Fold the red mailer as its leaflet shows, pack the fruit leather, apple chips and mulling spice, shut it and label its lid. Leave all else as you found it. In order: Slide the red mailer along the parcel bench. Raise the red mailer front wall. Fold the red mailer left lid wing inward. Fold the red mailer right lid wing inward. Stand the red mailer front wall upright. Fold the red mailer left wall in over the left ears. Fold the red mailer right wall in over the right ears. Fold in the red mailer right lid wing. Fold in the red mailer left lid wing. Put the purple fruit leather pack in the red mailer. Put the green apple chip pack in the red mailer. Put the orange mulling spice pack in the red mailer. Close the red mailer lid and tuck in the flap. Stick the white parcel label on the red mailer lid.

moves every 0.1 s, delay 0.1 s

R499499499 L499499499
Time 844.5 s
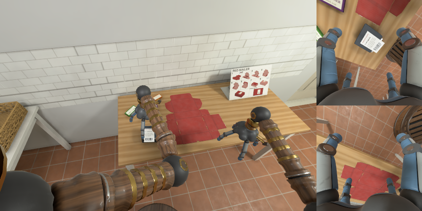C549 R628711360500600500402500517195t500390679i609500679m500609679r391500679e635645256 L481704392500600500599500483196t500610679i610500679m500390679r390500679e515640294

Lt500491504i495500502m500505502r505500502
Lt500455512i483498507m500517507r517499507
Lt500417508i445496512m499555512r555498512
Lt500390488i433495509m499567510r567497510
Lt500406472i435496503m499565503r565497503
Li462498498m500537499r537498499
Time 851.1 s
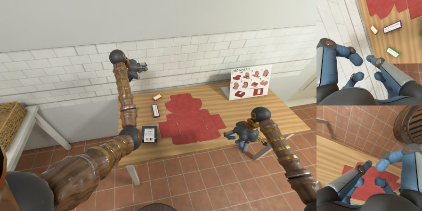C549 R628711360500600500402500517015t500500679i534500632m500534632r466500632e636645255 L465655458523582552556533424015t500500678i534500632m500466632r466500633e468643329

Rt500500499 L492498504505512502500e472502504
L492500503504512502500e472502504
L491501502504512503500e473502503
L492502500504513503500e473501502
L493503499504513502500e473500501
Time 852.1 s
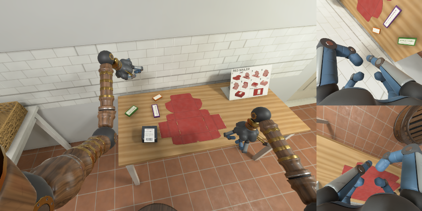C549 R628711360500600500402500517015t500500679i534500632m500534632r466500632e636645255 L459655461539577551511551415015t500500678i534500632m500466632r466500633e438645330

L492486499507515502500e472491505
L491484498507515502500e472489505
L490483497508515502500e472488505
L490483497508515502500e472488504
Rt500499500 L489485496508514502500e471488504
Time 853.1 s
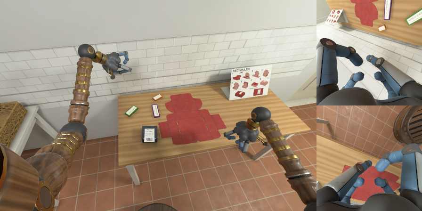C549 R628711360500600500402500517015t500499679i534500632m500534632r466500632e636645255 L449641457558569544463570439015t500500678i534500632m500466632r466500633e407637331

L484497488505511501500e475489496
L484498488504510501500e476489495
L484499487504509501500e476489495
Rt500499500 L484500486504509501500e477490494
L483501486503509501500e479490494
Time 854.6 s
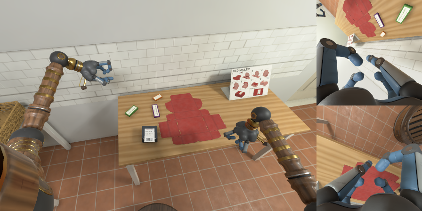C549 R629711360500600500402500517015t500500679i534500632m500534632r466500632e636645255 L426643438571564529441577474015t500500678i534500632m500466632r466500633e374625316

L491503490500502499500e493495496
L493502491501502499500e494495498
L494502493501502500500e495496499
L495500494500502500500e497496500
Rt500501500 L496500494e498496501
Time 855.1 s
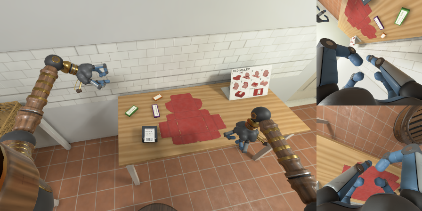C549 R629711360500600500402500517015t500499679i534500632m500534632r466500632e637645256 L420645433573563526441578479015t500500678i534500632m500466632r466500633e369623312

L497500496500501500500e498496500
L498499497
hold
Rt500499500 L501499498
hold
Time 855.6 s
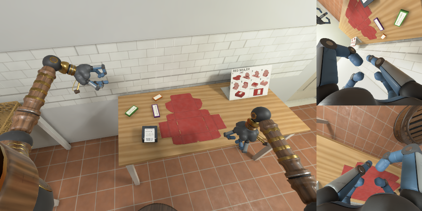C549 R629711360500600500402500517015t500500679i534500632m500534632r466500632e637645256 L418646432573563525440578479015t500500678i534500632m500466632r466500633e368622311

Rt500500499
hold
hold
hold
Rt500500501 L501498497
hold
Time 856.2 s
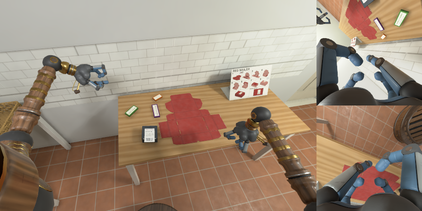C549 R629711360500600500402500517015t500500678i534500632m500534632r466500632e637645255 L419646431573563525440578479015t500500678i534500632m500466632r466500633e368622311

hold
hold
R479488501503504504500t500499500
R457477504506508507500
R449473504506510508500t500500499
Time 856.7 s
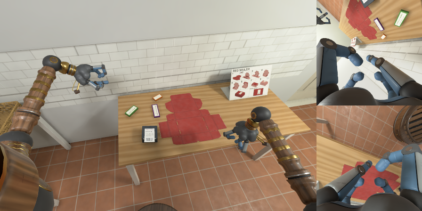C549 R625709360497600502402497520015t500500679i534500632m500534632r466500632e635646255 L419646431573563525440578479015t500500678i534500632m500466632r466500633e367623311

R449473503506510509500
R449473504507510509500
R450474504506510510500e479514502
R450474504506510510500e479513502 L502498499501500500500
R450474504507510510500e476514502
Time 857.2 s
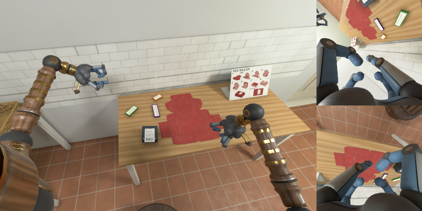C549 R597694364483597516409479537015t500500678i534500632m500534632r466500632e624656254 L419646431574563525440578479015t500500678i534500632m500466632r466500633e368623311

R450474504507510510500 L501499498
R451474504507510510500
R450474504507510510500
R450474503507510510500
R451474504507511509500
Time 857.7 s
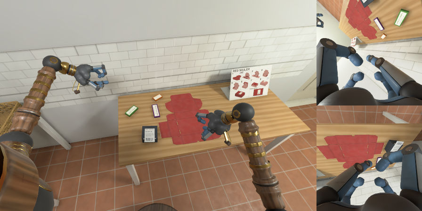C549 R571681367472591531422460548015t500500678i534500632m500534632r466500632e609664254 L419646431574563525440578480015t500500678i534500632m500466632r466500633e368623311

R451474504507511509500e474510503
R450474503508510510500e475508503
R450474503508510510500
R451474504508510509500
R451474504507510509500
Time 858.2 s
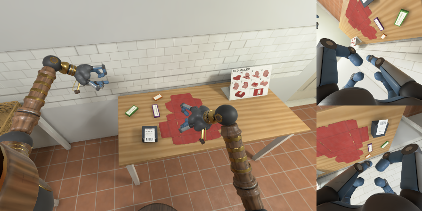C549 R540664371465579550444439556015t500500678i534500632m500534632r466500632e594669256 L419646431574563525440578480015t500500678i534500632m500466632r466500633e368623311

R450474503507509509500
R450474504508509509500
R451474504508510509500e488498516
R454476503507509509500e491496520
R472484501505505506500
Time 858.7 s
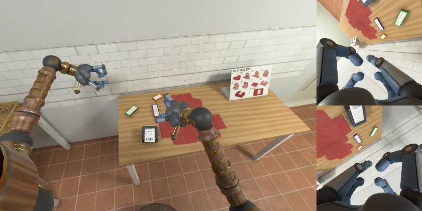C549 R512650375464566566466425557015t500500678i534500632m500534632r466500632e585670263 L419646431574563525440578480015t500500678i534500632m500466632r466500633e368623311

hold
R502499499
R502500498
hold
B501496501
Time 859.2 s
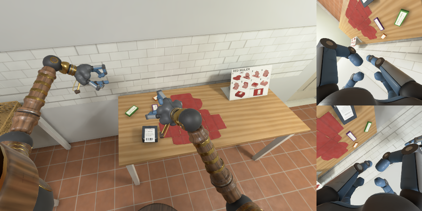C549 R505646376464562570472421555015t500500678i535500632m500534632r466500632e583669266 L419646431574563525440578480015t500500678i534500632m500466632r466500633e368623311

B504490502
B507482504
B510475506
B512468508
B515462509
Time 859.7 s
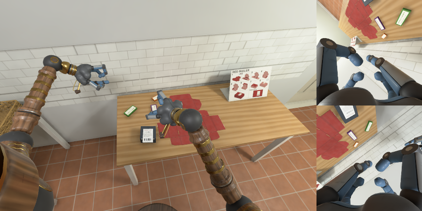C549 R506646376464561570472421555015t500500678i535500632m500534632r466500632e584669265 L421646431574563525441578480015t500500678i534500632m500466632r466500633e370623311

B517456510
B519452512
B521447513
B522443513
B523440514
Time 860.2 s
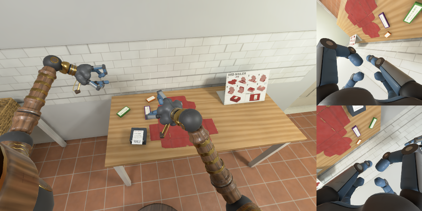C549 R505646376464561570472421555015t500500678i535500632m500534632r466500632e586669267 L420646431574563525440578480015t500500678i534500632m500466632r466500633e372623311

B525438515
B526436515
B525435516
B525435516
B525436515
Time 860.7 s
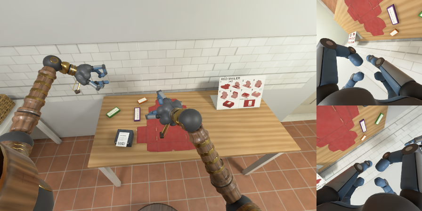C549 R505646376464561570472421555015t500500678i535500632m500534632r466500632e583669266 L419646431574563525440578480015t500500678i534500632m500466632r466500633e368623311

B525437515
B523440514
B522443514
B521447513
B519452512
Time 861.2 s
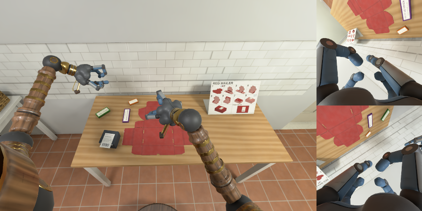C549 R504646376464561570472421555015t500500678i535500632m500534632r466500632e585669267 L419646431573563525440578480015t500500678i534500632m500466632r466500633e370623310

B517458510
B514463508
B512469507
B509476506
B507483504
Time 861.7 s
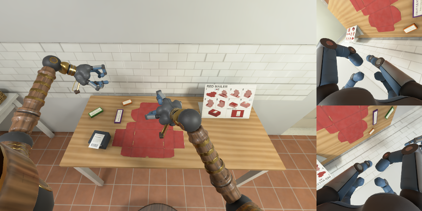C549 R504646375464561570472421555015t500500678i535500632m500534632r466500632e582669266 L419646431573563525440578480015t500500678i534500632m500466632r466500633e367623310

B504490502
hold
hold
hold
hold
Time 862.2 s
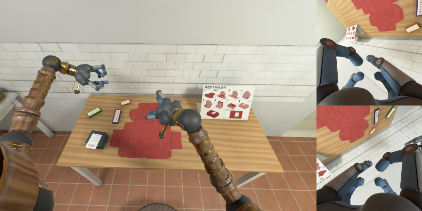C549 R504646375464561570472421555015t500500678i535500632m500534632r466500632e582669266 L419646431573563525440578480015t500500678i534500632m500466632r466500633e368623310

hold
hold
hold
hold
hold
